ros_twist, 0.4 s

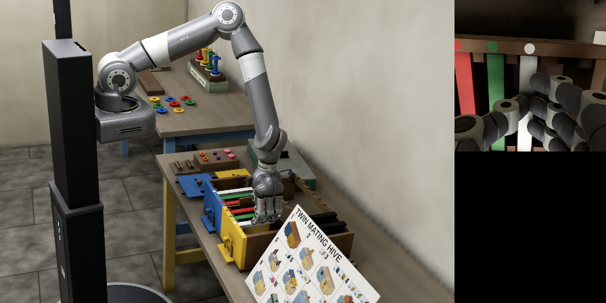R 408 -371 152, 0 0 -100, -17 -99 0, 0, tips 0 -12 176, 30 8 178, 0 8 178, -30 8 178. Base. Camera -470 -1529 1083, 48 76 -44, 86 -50 6

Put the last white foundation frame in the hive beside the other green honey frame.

twist: {linear: {x: 0.000, y: 0.000, z: 0.000}, angular: {x: 0.00, y: 0.00, z: 0.00}}
gripper: {position: 0.016}
thumb: {thumb_x: 0.000, thumb_y: -0.046, thumb_z: 0.014}
index: {index_x: 0.000, index_y: 0.033, index_z: 0.008}
middle: {middle_x: 0.000, middle_y: 0.033, middle_z: 0.007}
ring: {ring_x: 0.000, ring_y: 0.037, ring_z: 0.008}
cmd_vel: {linear: {x: 0.000, y: 0.000}, angular: {z: 0.000}}
